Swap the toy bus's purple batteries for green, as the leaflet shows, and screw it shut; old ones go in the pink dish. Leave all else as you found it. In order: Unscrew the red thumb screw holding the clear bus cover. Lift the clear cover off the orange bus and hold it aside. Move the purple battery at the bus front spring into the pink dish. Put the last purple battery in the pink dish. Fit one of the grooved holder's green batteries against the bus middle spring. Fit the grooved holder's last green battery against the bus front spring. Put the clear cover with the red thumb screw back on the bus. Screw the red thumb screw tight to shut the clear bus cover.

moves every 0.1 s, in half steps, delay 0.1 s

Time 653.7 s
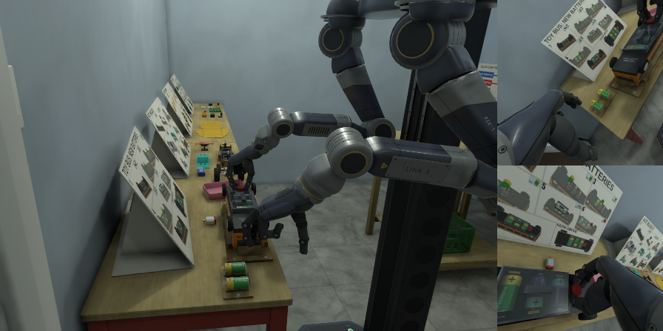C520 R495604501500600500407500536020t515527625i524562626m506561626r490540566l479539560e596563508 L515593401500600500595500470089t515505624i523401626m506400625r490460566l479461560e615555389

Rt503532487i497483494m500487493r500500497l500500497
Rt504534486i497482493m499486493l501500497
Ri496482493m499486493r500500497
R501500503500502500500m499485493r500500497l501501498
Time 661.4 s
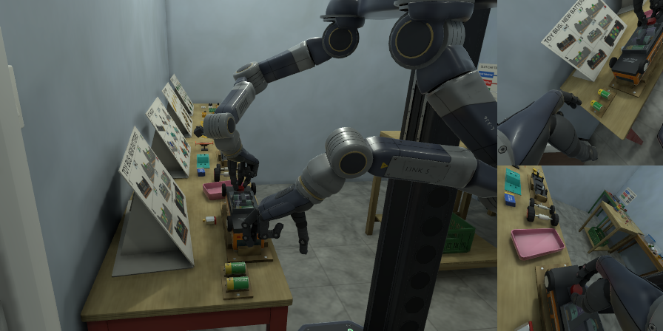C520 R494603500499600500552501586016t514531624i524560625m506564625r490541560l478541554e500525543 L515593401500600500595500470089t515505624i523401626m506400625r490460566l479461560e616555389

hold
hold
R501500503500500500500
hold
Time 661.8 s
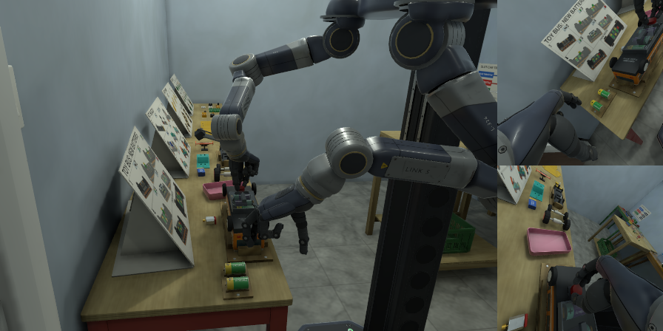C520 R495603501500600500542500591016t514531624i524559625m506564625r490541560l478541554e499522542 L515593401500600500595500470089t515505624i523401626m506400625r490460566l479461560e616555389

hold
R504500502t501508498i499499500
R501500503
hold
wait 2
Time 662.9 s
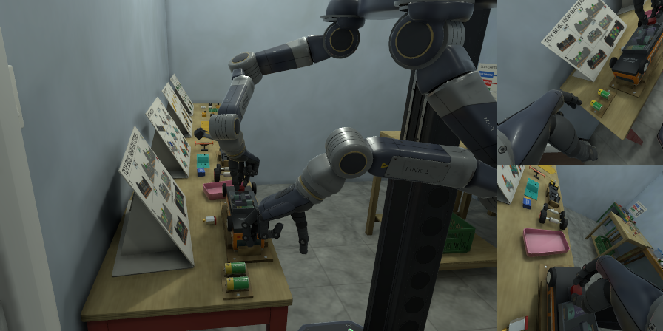C520 R495603501500600501550499587017t514530625i523559625m506564626r490541560l478541554e498520541 L515593401500600500595500470089t515505624i523401626m506400625r490460566l479461560e615555389

R504494502500598500500t500495500i500507500m500505500r500500501l500500501e523524545
R501496503500610500500m500503500r500500502l500500502
R501498503499612502500i500504500r500499503l500500503e538528563
R502500501499612502500t501499500i500502500r500499503l500500502
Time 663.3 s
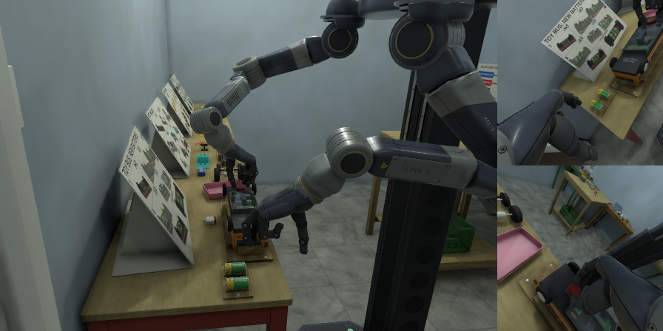C520 R495602500500600500593500536027t514526625i523566625m506569625r490541561l478541555e502525550 L515593401500600500595500470089t515505624i523401626m506400625r490460566l479461560e616555389

R502500501500612500500r500499503l500500502
R504498502498610499500r500500502
R502498501499610502500r500500502
R502500501499612502500l501499502e598536568
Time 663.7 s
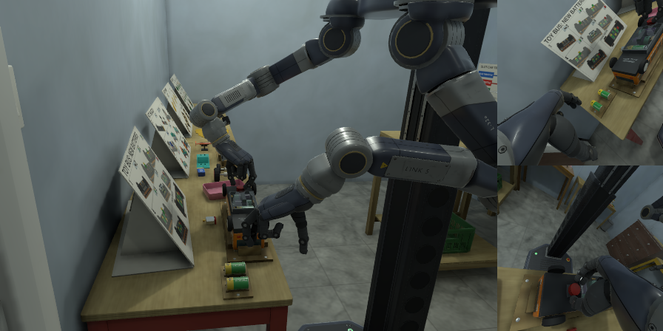C520 R495602501500600500589500454029t515525625i523568625m506569625r490540565l478540558e516533566 L515593401500600500595500470089t515505624i523401626m506400625r490460566l479461560e616555389

R502500501500612500500
R504498502500612500500l501499501
R504498500500612500500e613530533
R503500499500610500500
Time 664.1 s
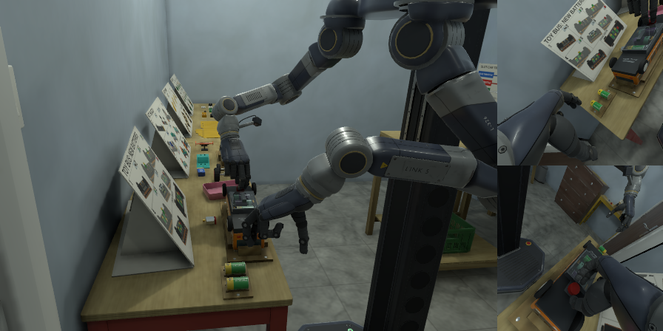C520 R495602501500600501524501403029t515525625i523568625m506569625r490540566l479539560e539541579 L515593402500600500595500470089t515505624i523401626m506400625r490460566l479461560e615555389

R503500499500606500500
R504498497499596502500
R503498499499588502500
R503500499500586500500
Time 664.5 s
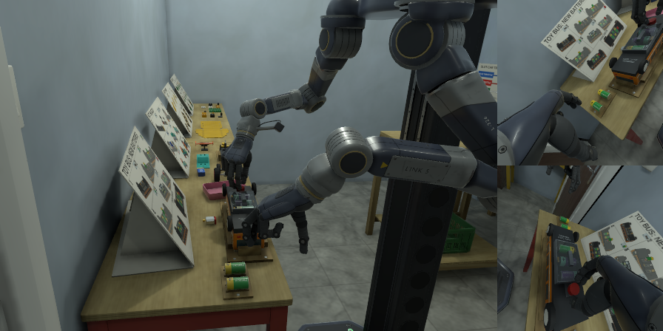C520 R495602501500600500448500414029t515525625i523568625m506569625r490540566l479539559e561549579 L515593402500600500595500470089t515505624i523401626m506400625r490460566l479461560e615555389

R502500501501588498500
R500498500502592501500e544546424
R499500502503596499500e507534441
R501502503503600499500e468530451
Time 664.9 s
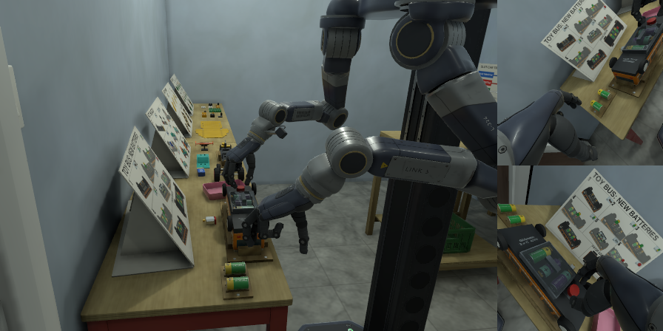C520 R495601500500600499404500474029t515525625i523568625m506569625r490540566l479539559e576562561 L515593401500600500595500470089t515505624i523401626m506400625r490460566l479461560e615555389

R501502503503604499500e446532442
R501502503503610499500e447538414
R502502501503604499500e476538381
R506504501503592499500
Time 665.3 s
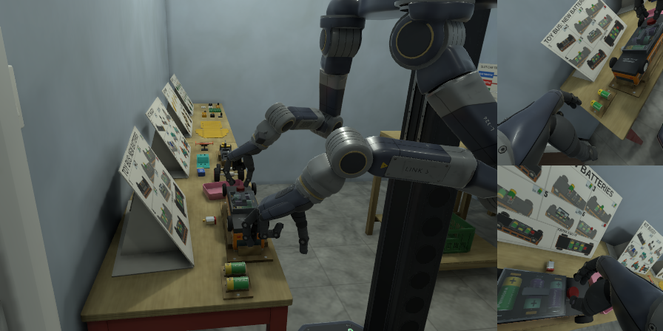C520 R494601500499600499409500541029t515525625i523568625m506569625r490540566l479539559e568567550 L515593402500600500595500470089t515505624i523401626m506400625r490460566l479461560e615555389

R510504503502584496500
R512506503502584496500
R510510503502588496500
R504512500502570496500
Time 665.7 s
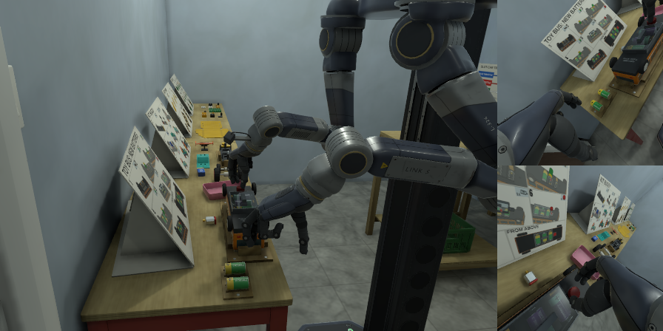C520 R494601501499600499454500589029t515525625i523568625m506569625r490540566l479539559e574570514 L515593401500600500595500470089t515505624i523401626m506400625r490460566l479461560e615555389

R504512500501542498500e491470418
R505510503503520499500e500482455
R505506503
R504502502500500500500
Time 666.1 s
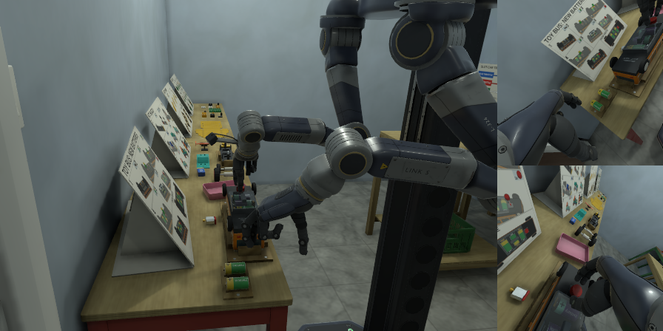C520 R495603500500600500490500599029t515525625i523568625m506569625r490540566l479539559e573564493 L515593401500600500595500470089t515505624i523401626m506400625r490460566l479461560e615555389

hold
hold
hold
R504500502500498500500t499506500i500496500m500495500
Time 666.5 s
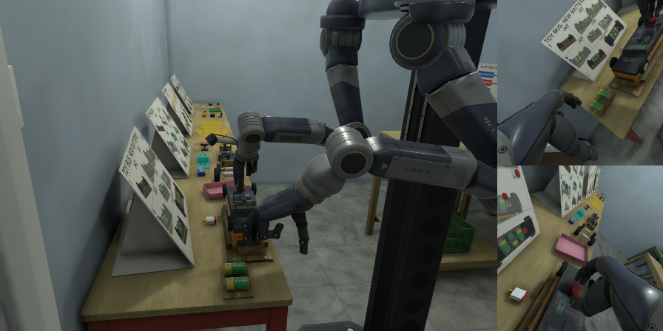C520 R495603500500600500490500599029t515525625i523568625m506569625r490540566l479539559e573564493 L515593401500600500595500470089t515505624i523401626m506400625r490460566l479461560e615555389

R504500500500494500500e509496495
R504500502500492500500t500506500i500496500m500495500e511494492
R504502502500488500500t500506500i500496501m500495500e513498502
R503502504500464500500t500501500m500499500
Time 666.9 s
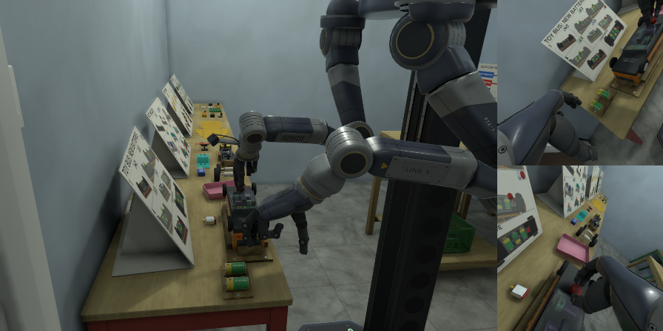C520 R495603500500600500484500599019t516530625i523564625m507564626r490540566l479539559e576563492 L515593401500600500595500470089t515505624i523401626m506400625r490460566l479461560e615555389

R503502504500438500500i500495500
R503504504500430500500t498506498i500498498m500497498r500501500
R503502504501442498500t498511497i500497498m500495498r500501498l500500498
R500502500501454498500t498514496i499495498m500493498r500500497e502514577
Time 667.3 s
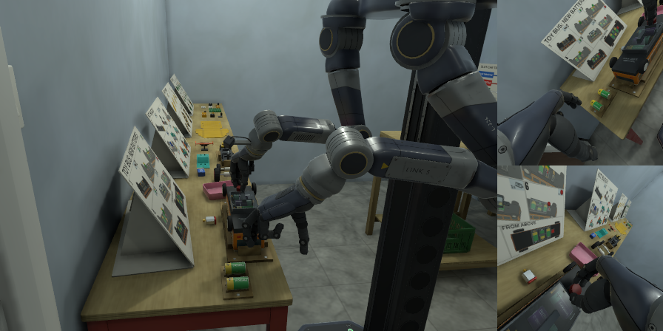C520 R496603500499600500446500584018t517530625i524562625m506563625r490540566l479539559e580568508 L515593401500600500595500470089t515505624i523401626m506400625r490460566l479461560e615555389

R498500499500460500500t497510497i499496499m500496499r500500497l501500497e525500526
R500500500500462500500t497508498r500500497e548488488
R504500502500462500500t499508498i500498500r500500497l500500498e557480470
R504502502500446500500r500501498l500500498e564476465
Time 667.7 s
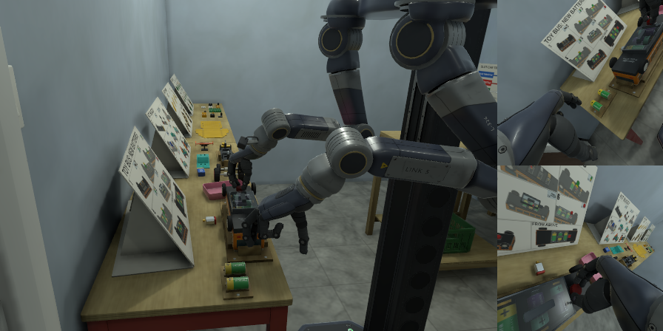C520 R495603500500600500421500562016t516531625i524562625m507563626r490540562l479539556e588568514 L515593401500600500595500470089t515505624i523401626m506400625r490460566l479461560e615555389

R504502502500422500500r500501498l500501498
R503502504500406500500i499498499
R503502504500404500500i499497499
R501502503500406500500
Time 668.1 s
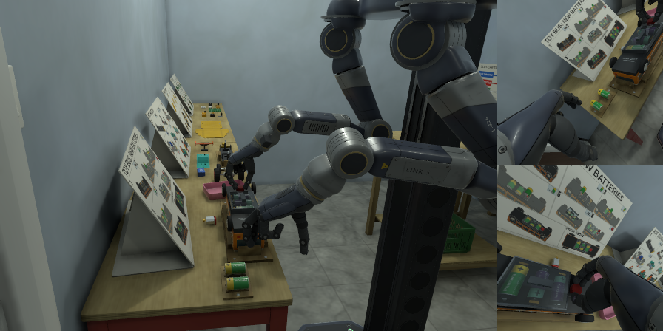C520 R496603500501600500400501502016t516532625i524562625m507563626r490541560l479540554e597565515 L515593401500600500595500470089t515505624i523401626m506400625r490460566l479461560e615555389

R501502503500406500500
R501502503500406500500
R499502502498402499500
R499502502498394499500
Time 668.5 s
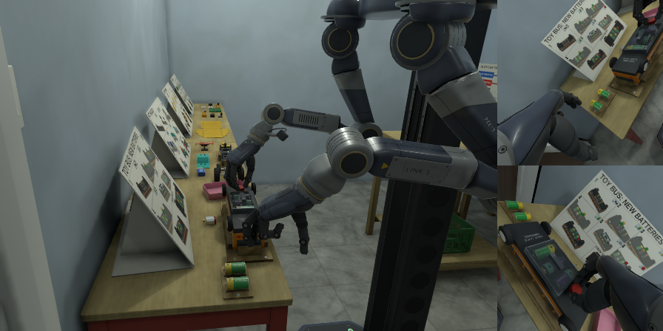C520 R496603500500600501423501436016t516531625i524562625m507563625r490541560l479540554e588568521 L515593401500600500595500470089t515505624i523401626m506400625r490460566l479461560e615555389

R499502502498390499500
R500502500498390499500
R500502500498390499500
R500502500501390498500
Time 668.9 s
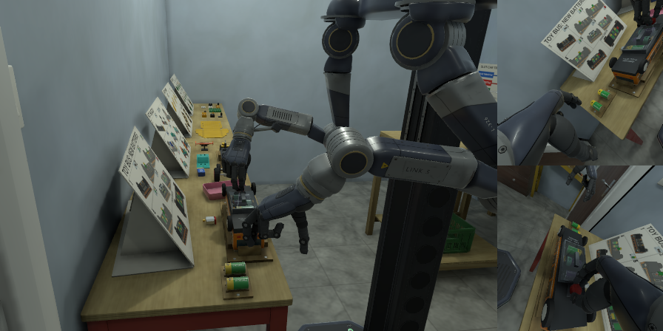C520 R496603500499600500484500401017t516531625i524562625m507563625r490541560l479540554e572571525 L515593401500600500595500470089t515505624i523401626m506400625r490460566l479461560e615555389

R500502500501390498500e396486536
R501502498501392498500
R500502500501408498500e416476539
R501500498501426498500e430472552
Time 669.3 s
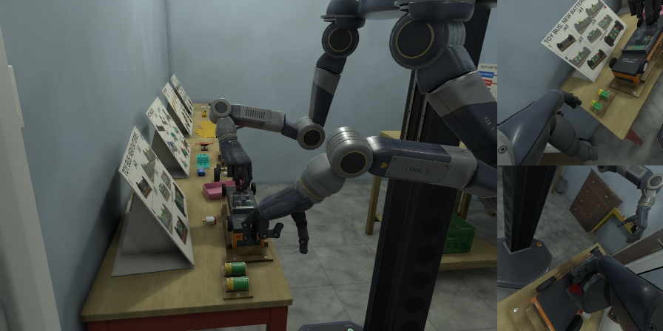C520 R495603500499600500565500424017t517530625i524562625m507562625r490541560l479540554e546568534 L515593402500600500595500470089t515505624i523401626m506400625r490460566l479461560e615555389

R502502501501436498500e435468560
R502502501501434498500e431458555
R504502502501416498500e415444550
R504502502501400498500e404430537
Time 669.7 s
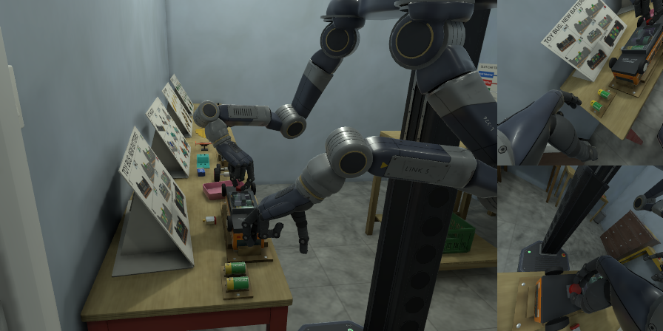C520 R495603500499600500591501460016t518531625i524562625m507562625r490541560l479540554e536562543 L515593402500600500595500470089t515505624i523401626m506400625r490460566l479461560e615555389

R504502502501392498500t496509497m500498499e407426517
R503502499501392498500e412422502
R504502500501392498500e411410494
R504502500500390500500e413396486
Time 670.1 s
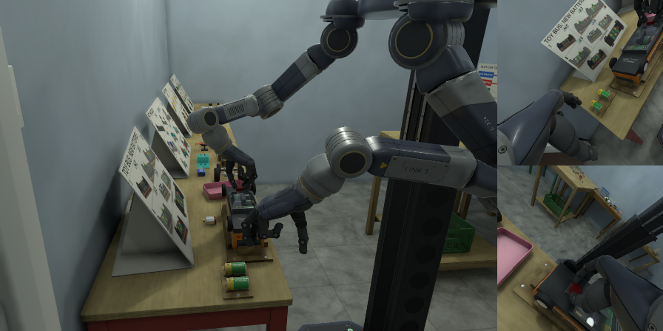C520 R495603500500600500588500547016t517532624i524563626m507563625r490541560l479540554e511542547 L515593402500600500595500470089t515505624i523401626m506400625r490460566l479461560e615555389

R504502502500390500500e420388472
R505502503503406499500e436398462
R505502504503446499500
hold
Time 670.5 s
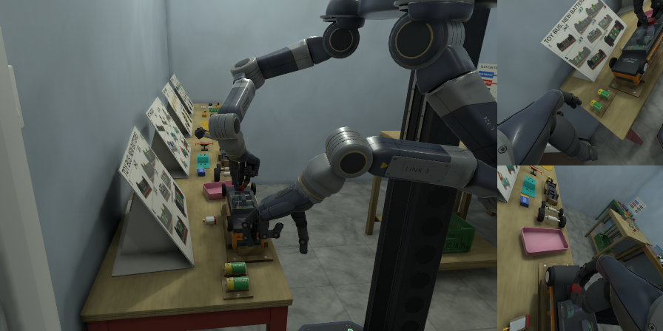C520 R495603500500600500543500590016t516532624i524563626m507563625r490541560l479540554e499523542 L515593401500600500595500470089t515505624i523401626m506400625r490460566l479461560e616555389

Rt498506499i499495498m500496499e497494496
hold
hold
R502498501500500500500
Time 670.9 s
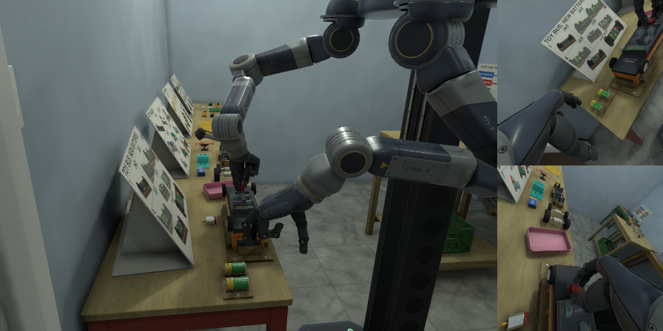C520 R495603500500600499542501591016t516532624i524563625m507563625r490541560l479540554e498522541 L515593401500600500595500470089t515505624i523401626m506400625r490460566l479461560e616555389

hold
hold
hold
R503502504502504501500t499504499i499496499
R505502504503510499500t500501500i500499500m500499500e495490496
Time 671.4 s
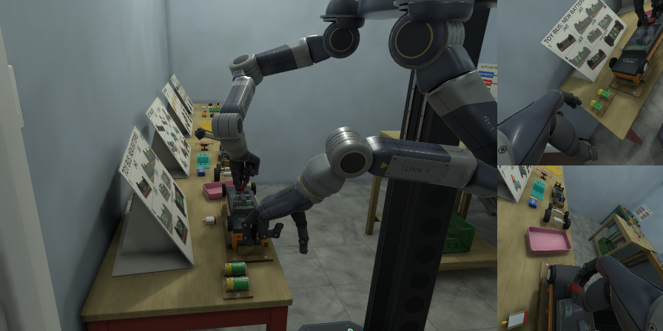C520 R495603500500600499541501591016t516533624i524563625m507564626r490541560l479540554e498522541 L515593402500600500595500470089t515505624i523401626m506400625r490460566l479461560e616555389

R504498506503526499500t500499500i500501500m500501500e494484499
R502494505502546501500t500498500i500502500m500502500
R502494505502576501500t500497500i500504500m500504500
R502494505500600500500t500495500i500505500m500505500e523524545
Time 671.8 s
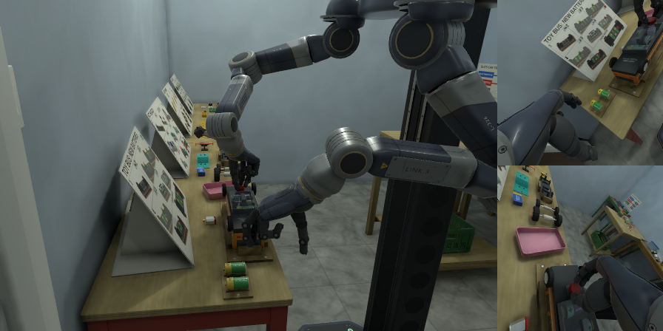C520 R495602500500600500564500577019t516531625i524565625m507565626r490541560l479540554e499522544 L515593401500600500595500470089t515505624i523401626m506400625r490460566l479461560e616555389

R502496505500610500500t500495500i500503500m500503500r500500502l500500502
R502498505500612500500r500498503e536526562
R503500504500612500500r500498503
R501498503500612500500r500499503l500500502
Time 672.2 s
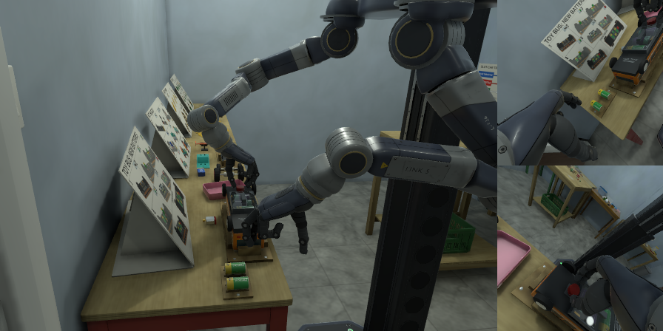C520 R495602500500600500600500505028t515526625i524568625m507569626r491540562l479540556e508528558 L515593401500600500595500470089t515505624i523401626m506400625r490460566l479461560e616555389

R504498502500610500500
R504500502499610502500l500500502
R502500501499612502500r500501501e601538567
R502498501500612500500r500501501
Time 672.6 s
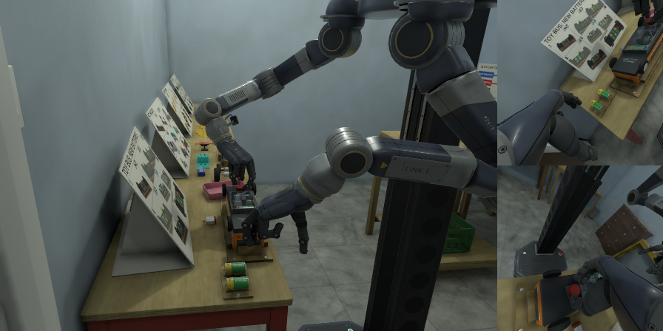C520 R495602500500600500577500436028t515526625i524568625m507569626r491539564l478540557e521535570 L515593401500600500595500470089t515505624i523401626m506400625r490460566l479461560e616555389

R504498500500612500500l500499501e611532546
R503500499500612500500r499500501
R503500499500610500500
R503500499500606500500l501500501
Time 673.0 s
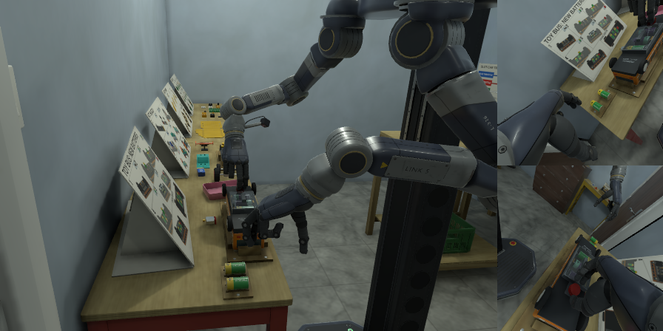C520 R495602501500600501492501400028t515526625i524568625m507569626r490540566l478539559e551544581 L515593402500600500595500470089t515505624i523401626m506400625r490460566l479461560e615555389

R503498499499596502500
R503498499499588502500
R503498499500586500500
R502500501501586498500
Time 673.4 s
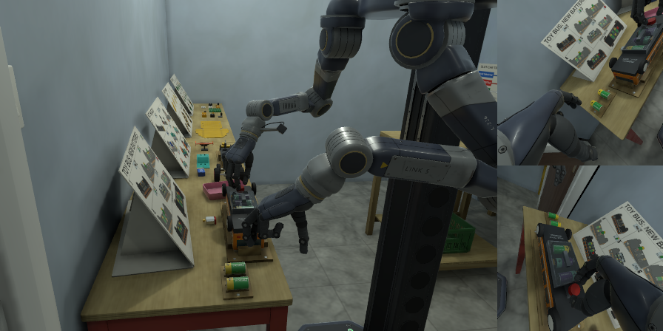C520 R496602500500600500435500424028t516526625i524568625m507569626r490540566l479539560e567552576 L515593402500600500595500470089t515505624i523401626m506400625r490460566l479461560e615555389

R500500500502588501500e541542429
R500500500503594499500e506532443
R501502503503600499500e470530452
R501502503503604499500e448532443
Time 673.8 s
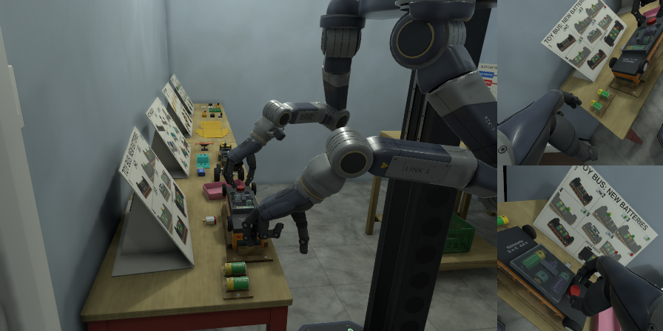C520 R495601500500600499400500491028t516526625i524568625m507569626r490540566l479539560e574563558 L515593401500600500595500470089t515505624i523401626m506400625r490460566l479461560e615555389

R501502503503608499500e447538416
R503502504503604499500e474538385
R506504501503594499500
R510504503502584496500
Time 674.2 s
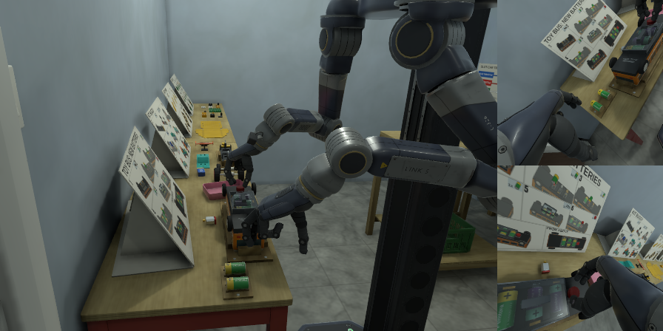C520 R494601500498600499423499564028t516526625i524568625m507569626r490540566l479539560e569571534 L515593401500600500595500470089t515505624i523401626m506400625r490460566l479461560e615555389

R512506503502584496500
R508510502502588496500
R504512500502574496500e497462356
R504512500501546498500e493468410
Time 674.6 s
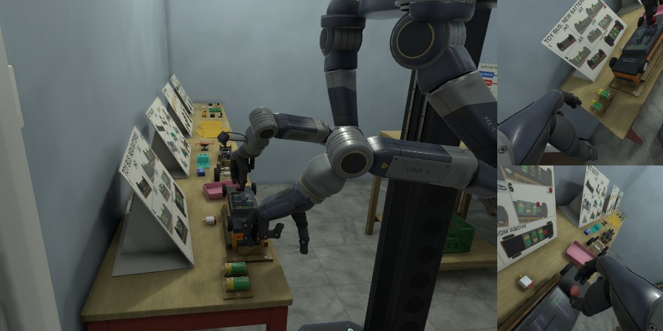C520 R495602500499600499476501597028t516526625i524568625m507569626r490540566l479539560e573566498 L515593401500600500595500470089t515505624i523401626m506400625r490460566l479461560e615555389

R505510503501520498500e500480455
R505506503501506498500
hold
Rt499499500
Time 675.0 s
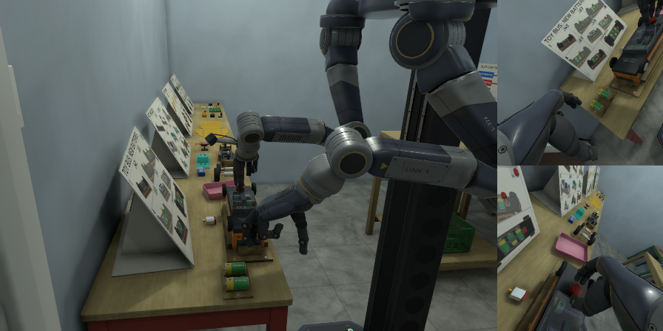C520 R495603500500600500491500600028t516526625i524568625m507569626r490540566l479539560e573563492 L515593401500600500595500470089t515505624i523401626m506400625r490460566l479461560e615555389

R502500501500500500500
hold
hold
R504500502
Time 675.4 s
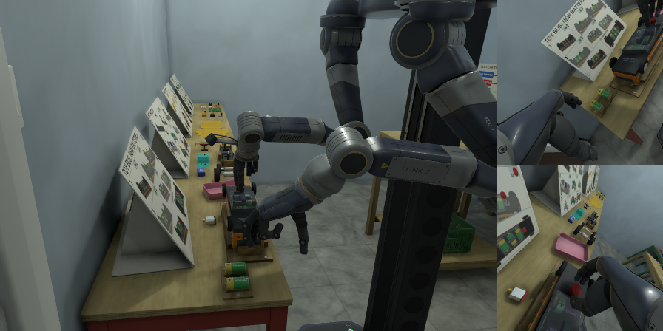C520 R495603500500600500491500600028t515526624i524568625m507569626r490540566l479539560e573563492 L515593401500600500595500470089t515505624i523401626m506400625r490460566l479461560e615555389

hold
R503500504
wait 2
R501500503500498500500t500505500i500495500m499494499
R501500503500494500500e508500497
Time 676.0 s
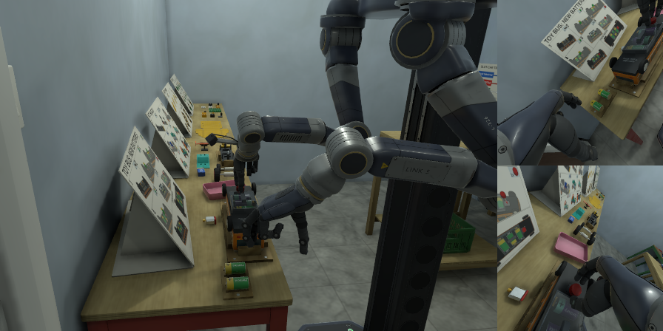C520 R495603500500600500491500600029t515525624i524568625m507569626r490540566l479539560e573563492 L515593401500600500595500470089t515505624i523401626m506400625r490460566l479461560e615555389

R501500503500492500500t500506500i500495500m500494500e512498495
R503500504500488500500t500506500i500495500m500495500e514498498
R503502504500462500500t500501500i500495500m500498500e533504523
R503502504500436500500t500502499i499499500
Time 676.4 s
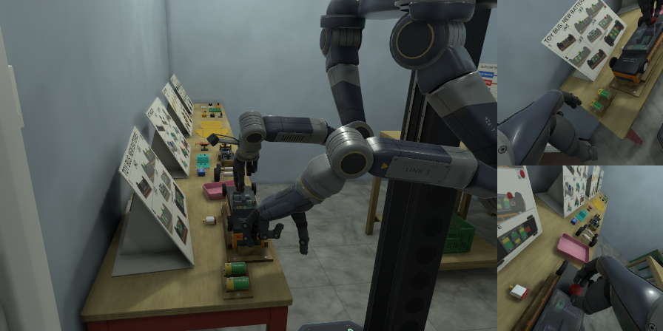C520 R495603500501600500481500598019t516529625i524562626m506562626r490540566l479539560e578563494 L515593401500600500595500470089t515505624i523401626m506400625r490460566l479461560e615555389

R504502502500424500500t499507498i499499499m500497499l500500499e539530602
R502502501500424500500t498511497i499497498m500496498r500500497l500500497e544516579
R500500500500428500500t498513497i499494498m500494498e557494528
R500500500500426500500r500500497e566480497
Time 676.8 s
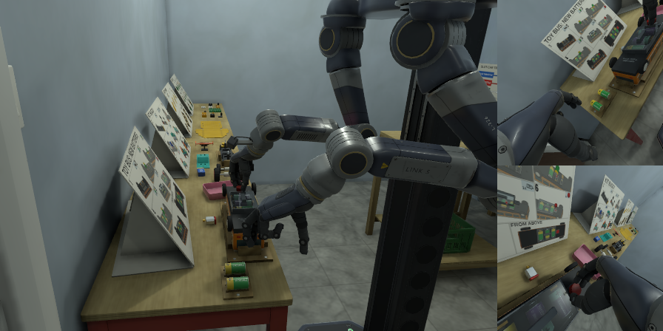C520 R495603500500600500433500574017t517530624i524562625m506562625r490540564l479540558e588566508 L515593401500600500595500470089t515505624i523401626m506400625r490460566l479461560e615555389

R502502501500416500500t498512497r500500497l501501498
R504502502500408500500l501501498
R503502504500404500500r500500497l501501498
R503502504500406500500r500501497l500500498
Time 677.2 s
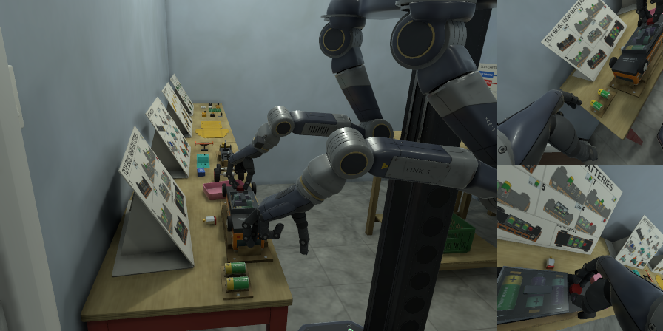C520 R496603500501600500402501519017t516531625i524562625m506562626r490540561l479540555e597564512 L515593401500600500595500470089t515505624i523401626m506400625r490460566l479461560e615555389

R503502504500406500500
R501502503500406500500r500501497l500500498
R501502503500402500500
R501502503498398499500
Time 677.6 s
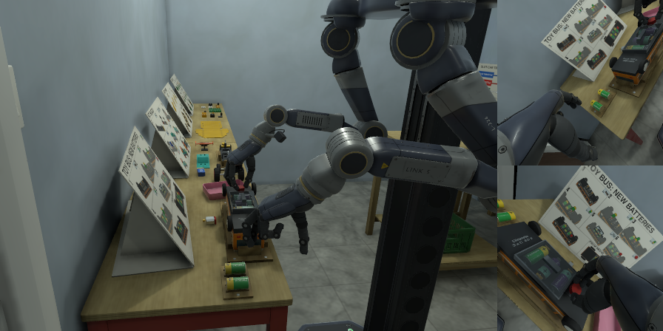C520 R496603500500600501409501458017t516531625i524562625m506562626r490541558l478541553e593566518 L515593401500600500595500470089t515505624i523401626m506400625r490460566l479461560e615555389

R501502503498394499500r500501499l500501498
R501502503498390499500
R501502503499390497500
R502502501501390498500r500501499
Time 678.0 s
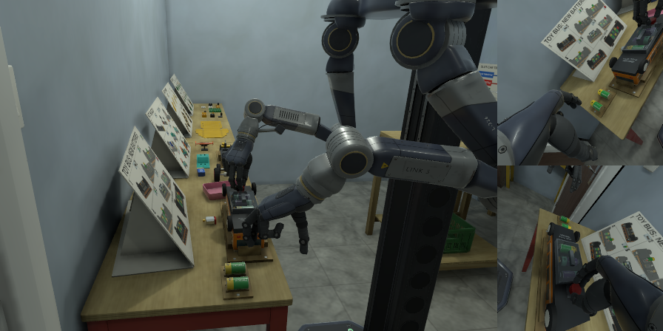C520 R495603500499600500466500406017t516531625i524562625m506562626r490541557l478541551e575571524 L515593401500600500595500470089t515505624i523401626m506400625r490460566l479461560e615555389

R502502501501390498500e395492538
R502502501501390498500
R503502504501400498500
R502502501501420498500e427474544
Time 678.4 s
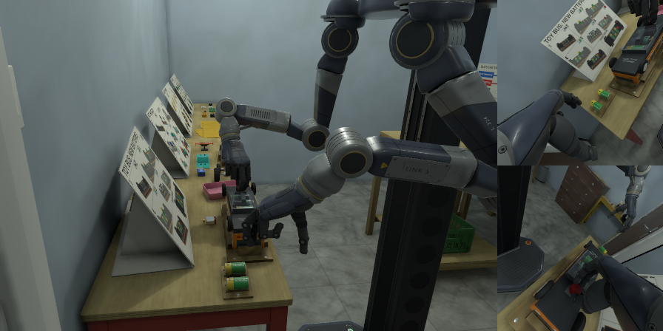C520 R495603500499600499553500415017t516530625i524562625m506562625r490542556l478542551e548569532 L515593402500600500595500470089t515505624i523401626m506400625r490460566l479461560e615555389

R504502502501436498500e435468560
R505502504501440498500t496512496r499501500e439464557
R503502504504426497500e424452552
R503502504503406499500e406436545
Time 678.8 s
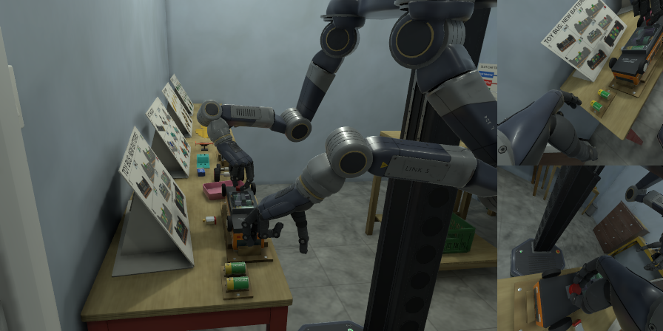C520 R495603500499600499584500446017t516530625i524562625m506561625r490542556l478542551e538563541 L515593402500600500595500470089t515505624i523401626m506400625r490460566l479461560e615555389

R503502504503396499500e404428529
R503502504503392499500e411426510
R504502502503392499500e411416499
R504502502503392499500e410402492
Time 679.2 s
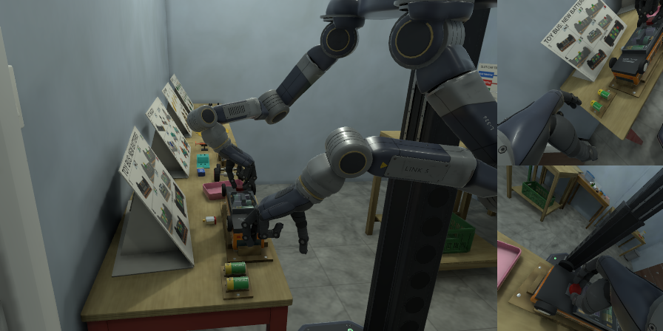C520 R495603500499600499598501518016t516531624i524562625m506562625r489543556l478542551e519549547 L515593402500600500595500470089t515505624i523401626m506400625r490460566l479461560e615555389

R503502504503392499500e415392478
R503502504503392499500e424386465
R505502504503424499500e451416469
R504502506503468499500
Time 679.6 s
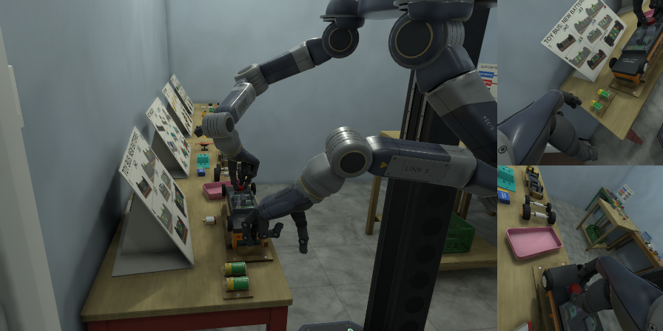C520 R495603500500600500548501588016t516531624i524563625m506562626r489543556l478542551e499523542 L515593402500600500595500470089t515505624i523401626m506400625r490460566l479461560e616555389

hold
hold
R502500501500500500500
hold
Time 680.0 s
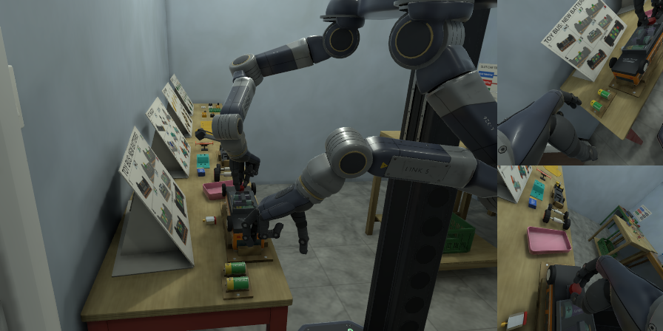C520 R495603500500600500541500591016t515531624i524563625m506562626r489543556l478542551e499522541 L515593402500600500595500470089t515505624i523401626m506400625r490460566l479461560e616555389

Rt497509498m500492497
hold
Rt498506498i499495498m500494497
R503502504502504501500t499502499i500498499m500498499
R504502506502510501500t500499500i500501500m500501500e496488500
R503498508502526501500t500498500i500502500m500502500e495484502
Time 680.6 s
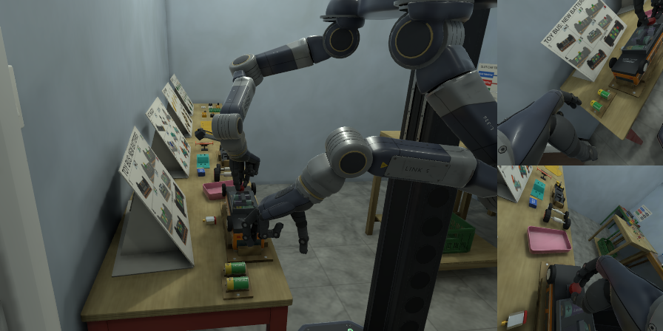C520 R495603500501600499543501590017t515532624i525564625m507564626r489543556l478542551e498521541 L515593402500600500595500470089t515505624i523401626m506400625r490460566l479461560e616555389

R503494508502546501500t500497500i499503500m500503500
R501492507502576501500t500496500i500504500m500504500e513514529
R501492507502600501500i500503500m500504500r500499501l500499501e521522544
R501496507500612500500t500497500r500500503e529528554
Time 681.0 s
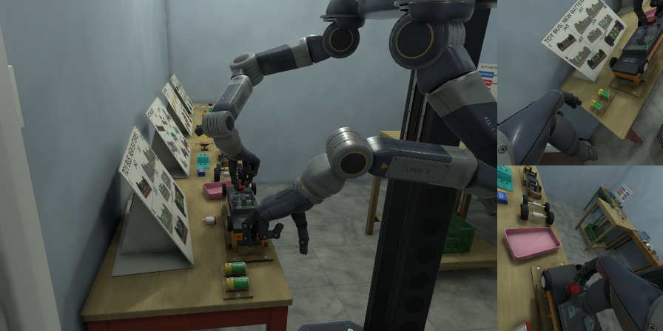C520 R495602500500600500577500564025t515528624i524568625m507568626r489543556l478542551e500523547 L515593401500600500595500470089t515505624i523401626m506400625r490460566l479461560e616555389

R502500505500612500500m499501500r500499504l500499504
R501500503500612500500i499500500r501497505e550532571
R504500502500612500500m500499499r500498506l501499506
R504498502498612499500
